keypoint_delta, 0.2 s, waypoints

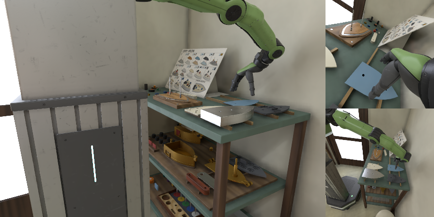R 367 181 981, -10 99 -3, -51 -3 86, 96, tips 15 -13 123, 21 104 125, 4 106 125, -12 106 122. Base. Camera 1050, 0 26 97, 100 1 0

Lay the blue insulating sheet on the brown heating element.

R502508494500501501504501503t500500500i501501499m500500500r500500500 B500500500
